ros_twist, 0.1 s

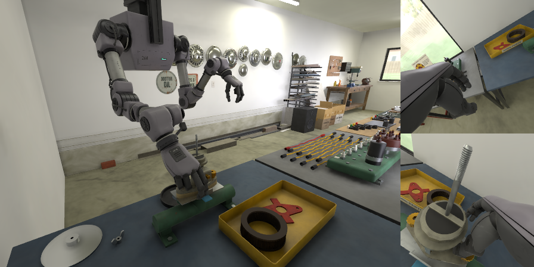R 640 -317 152, 3 20 -98, 98 -18 -1, 66, tips 17 3 124, 24 84 125, 5 84 125, -11 40 66, -27 37 59. L 409 272 327, 0 0 -100, -100 0 0, 36, tips 15 -21 125, 23 -72 126, 5 -73 126, -11 -40 66, -27 -38 59. Base. Camera 973 -670 466, -62 72 -30, 76 65 -1

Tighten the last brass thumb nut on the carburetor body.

right_twist: {linear: {x: 0.008, y: -0.088, z: -0.002}, angular: {x: 0.00, y: 0.00, z: 0.00}}
right_gripper: {position: 0.057}
right_thumb: {thumb_x: 0.000, thumb_y: 0.000, thumb_z: 0.000}
right_index: {index_x: 0.000, index_y: 0.000, index_z: 0.000}
right_middle: {middle_x: 0.000, middle_y: 0.000, middle_z: 0.000}
right_ring: {ring_x: 0.000, ring_y: 0.000, ring_z: 0.000}
right_little: {little_x: 0.000, little_y: 0.000, little_z: 0.000}
left_twist: {linear: {x: 0.000, y: 0.000, z: 0.000}, angular: {x: 0.00, y: 0.00, z: 0.00}}
left_gripper: {position: 0.036}
left_thumb: {thumb_x: 0.000, thumb_y: 0.000, thumb_z: 0.000}
left_index: {index_x: 0.000, index_y: 0.000, index_z: 0.000}
left_middle: {middle_x: 0.000, middle_y: 0.000, middle_z: 0.000}
left_ring: {ring_x: 0.000, ring_y: 0.000, ring_z: 0.000}
left_little: {little_x: 0.000, little_y: 0.000, little_z: 0.000}
cmd_vel: {linear: {x: 0.000, y: 0.000}, angular: {z: 0.00}}
